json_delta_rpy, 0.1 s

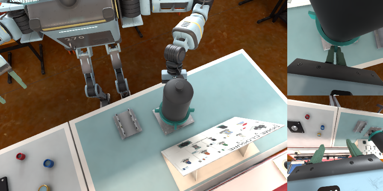R 495 -207 358, 34 25 -91, -58 81 0, 70. L 457 384 74, 45 -6 -89, -17 -98 -2, 9. Base. Camera 901 208 951, -47 3 -88, 16 99 -5

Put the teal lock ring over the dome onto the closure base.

{"left": {"grip": 0.00}}
